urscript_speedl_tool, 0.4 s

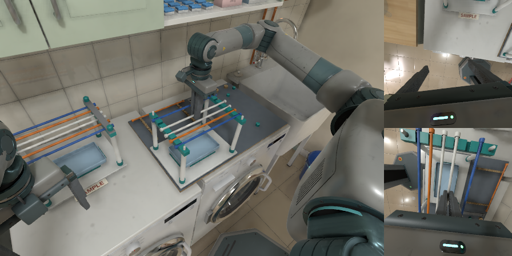R 51 517 605, 1 100 1, -60 0 80, 7. L -253 472 162, 0 100 0, 58 0 82, 128. Base. Camera 736, 5 70 71, 100 -7 0

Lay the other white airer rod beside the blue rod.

speedl(in_tool([0.001, 0.000, 0.002, 0.00, 0.00, 0.00]), a=5) # right
rq_move(241) # right
speedl(in_tool([0.000, 0.000, 0.000, 0.00, 0.00, 0.00]), a=5) # left
rq_move(0) # left
set_base([0.000, 0.000, 0.000])
